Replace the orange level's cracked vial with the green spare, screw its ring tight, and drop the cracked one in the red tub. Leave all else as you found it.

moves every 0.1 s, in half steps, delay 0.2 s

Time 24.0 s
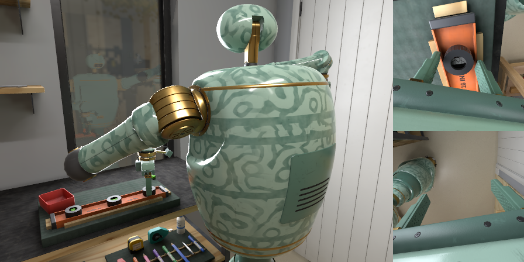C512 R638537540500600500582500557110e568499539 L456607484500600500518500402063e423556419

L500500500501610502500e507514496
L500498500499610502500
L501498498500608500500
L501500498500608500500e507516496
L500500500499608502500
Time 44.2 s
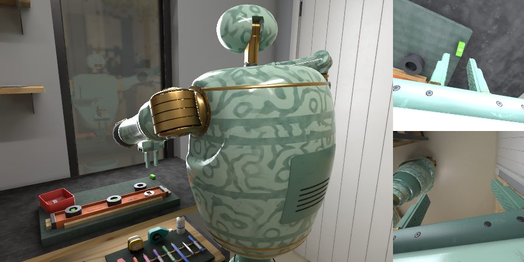C512 R638537540500600500582500557110e568499539 L452600530500600500575500566032e445543458

L501538504500506500500
L501536502
L502528501
L502520501
L500516500
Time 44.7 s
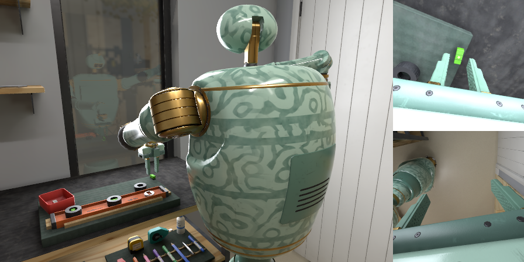C512 R638537540500600500582500557110e568499539 L452608531500600499577500564032e448546459

L501510498
hold
hold
L500500500500500500477
hold
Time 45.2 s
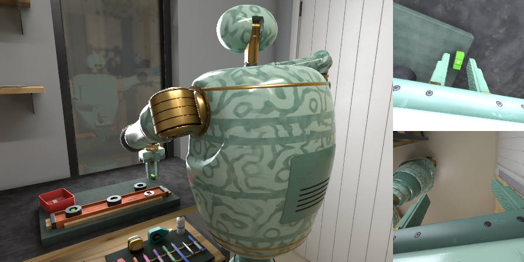C512 R638537540500600500582500557110e568499539 L452612531500600500577500564032e450548459

L500498500
hold
hold
L501498498500500500497
L501500498500500500505
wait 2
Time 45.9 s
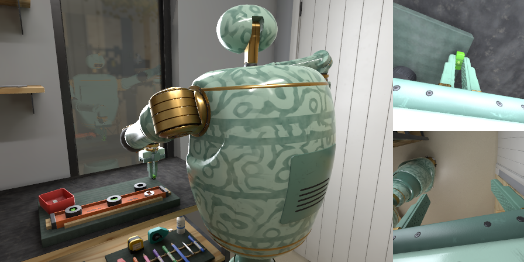C512 R638537540500600500582500557110e568499539 L452612531500600500577500564012e450548459

L500498500
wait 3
L501488498500502500500
L501474498500506500500
L499454498500512500500
L500440492500516500500
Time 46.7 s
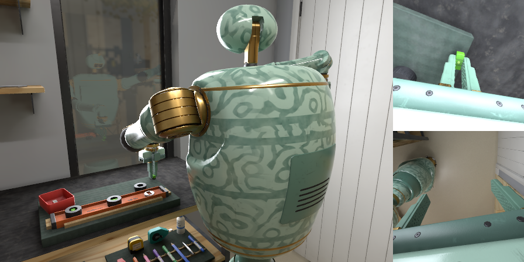C512 R638537540500600500582500557110e568499539 L452611531500600500577500563012e450547459

L504444468500514500500
L506462439500510500500
L507482414
L507496400
L508502396
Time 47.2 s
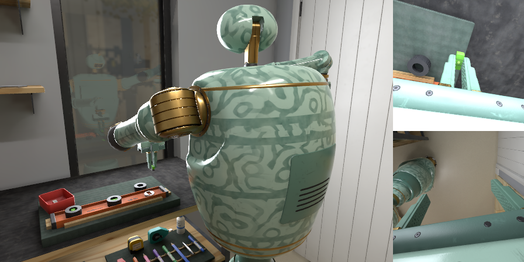C512 R638537540500600500582500557110e568499539 L452599524499600501584500554012e439545452

L510506397
L510504397
L510504398
L507508414498500499500
L506512439
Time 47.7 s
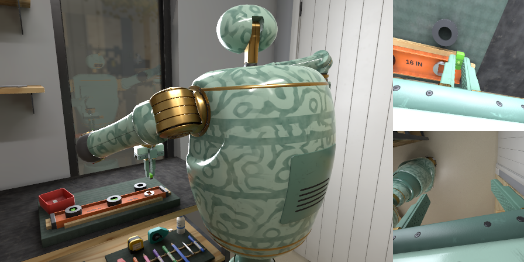C512 R638537540500600500582500557110e568499539 L454599500499600501584500554012e424548431

L504518466
L502522488
L501516498
hold
hold
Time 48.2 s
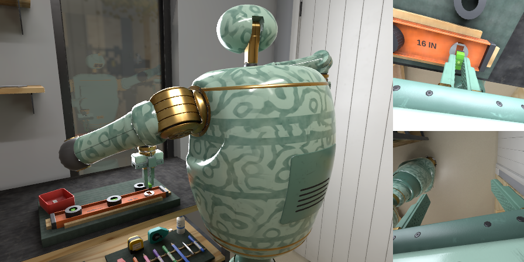C512 R638537540500600500582500557110e568499539 L456602483500600500584500554012e420549420

L501506498
L501514498
L501516498
L502516499500502500500
L502514499
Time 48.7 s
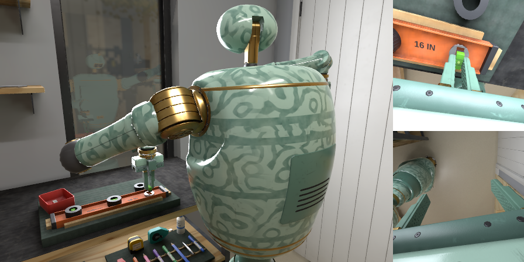C512 R638537540500600500582500557110e568499539 L456605483500600500584500554012e420550420

L501510498
L501506498
hold
L501502498
hold
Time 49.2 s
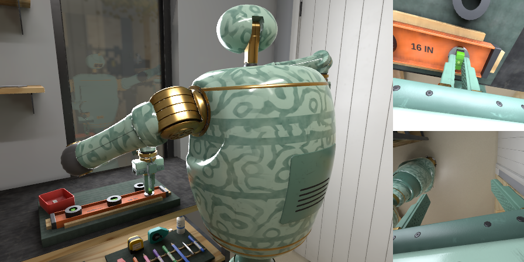C512 R638537540500600500582500557110e568499539 L456608483500600500585500553012e421552419

L501500498
L501504498
L501508498500500500516
hold
hold
hold
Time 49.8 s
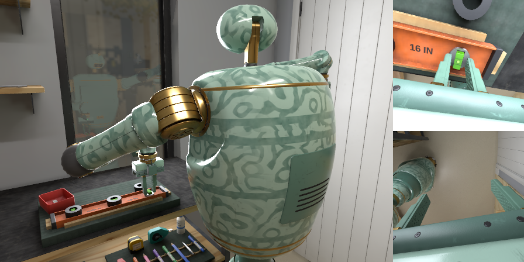C512 R638537540500600500582500557110e568499539 L456609483500600500585500553026e422553419

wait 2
L500488500
L500474500500498500540
L499458502500488500540
L496450505500476500522
L485462521500470500500
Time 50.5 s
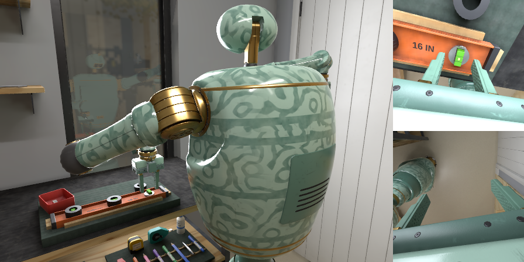C512 R638537540500600500582500557110e568499539 L456605483500600500584500555063e421551419

L474484536501468498500e504492520
L470496545501466498500e510500524
L467498548500466500500e510498528
L467498548500466500500
L467498546500468500500
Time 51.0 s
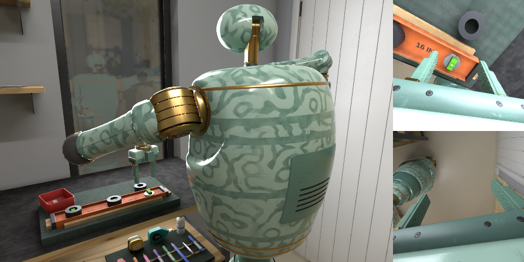C512 R638537540500600500582500557110e568499539 L450599492500600500564500577070e420546424

L474500538502474501500
L482500526502482501500
L492498512
hold
hold
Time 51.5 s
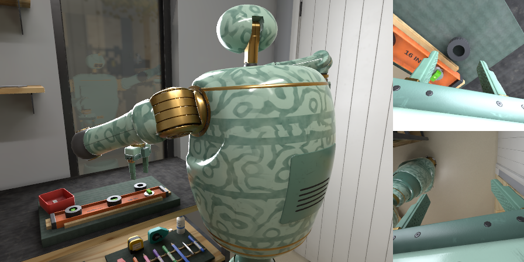C512 R638537540500600500582500557110e568499539 L443599502500600500544500590070e423545432

hold
L501510498500494500497
L501522498500488500500
L501532496500484500500
L501536496500480500500
L501536498500482500500
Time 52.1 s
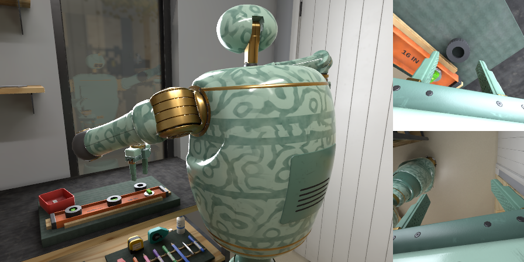C512 R638537540500600500582500557110e568499539 L443601502500600500540500592067e424546432

L501530498500486500500
L501524498500490500500
L500518500502492501500
L500510500
hold
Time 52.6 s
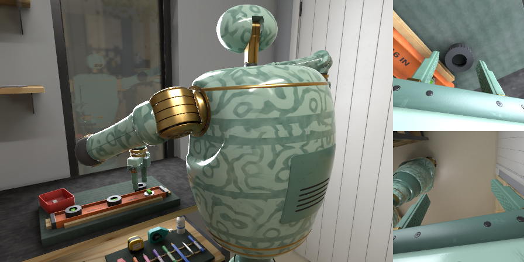C512 R638537540500600500582500557110e568499539 L443610501500600500527500596067e425550431

hold
L500498500500500500470
hold
hold
hold
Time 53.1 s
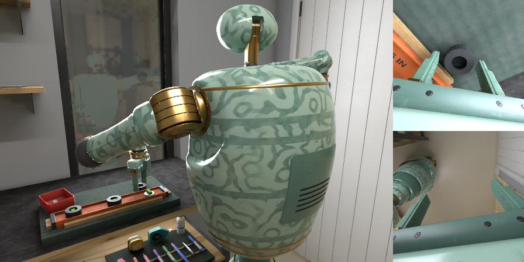C512 R638537540500600500582500557110e568499539 L443612501500600500524500597053e426551431

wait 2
L501488498
L501472498
L501450498
L501436496
L511438478
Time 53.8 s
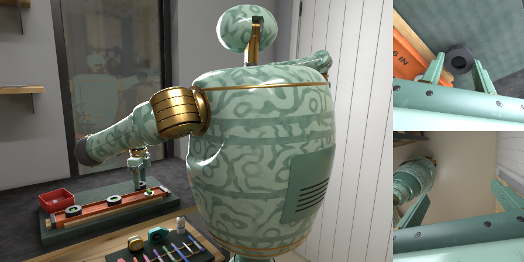C512 R638537540500600500582500557110e568499539 L443609501500600500524500597049e425549431

L520450456
L529472438
L532492430e482498457
L526500443e490504465
L517502465498498499500
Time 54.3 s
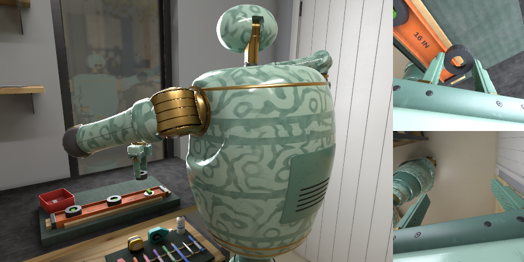C512 R638537540500600500582500557110e568499539 L447595493500600501524499597049e419541425

L509502484
hold
hold
hold
L507508498
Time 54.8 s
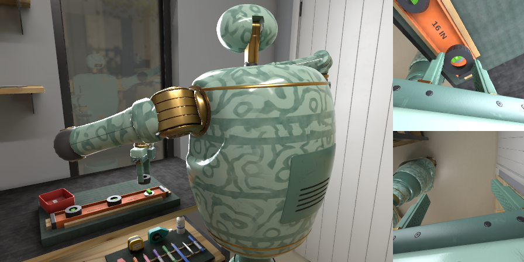C512 R638537540500600500582500557110e568499539 L451595484500600500523500597049e417542420

L516520496
L521530494
L523536494
L516534496
L505528497
